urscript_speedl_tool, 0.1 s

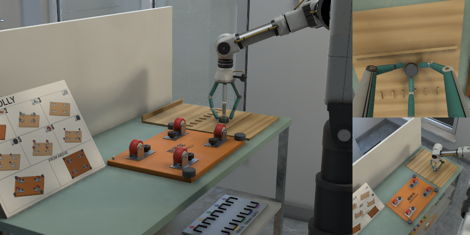R 191 609 2145, 0 100 0, -90 0 -43, 47, tips 0 -30 199, 26 15 200, -26 15 199. Base. Camera 636, 0 27 96, 100 0 0

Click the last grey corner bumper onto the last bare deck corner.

speedl(in_tool([0.000, 0.000, 0.000, 0.00, 0.00, 0.00]), a=5)
rq_move(216)
set_thumb([0.000, 0.029, 0.000])
set_index([-0.026, -0.013, 0.000])
set_middle([0.023, -0.013, 0.000])
set_base([0.000, 0.000, 0.00])
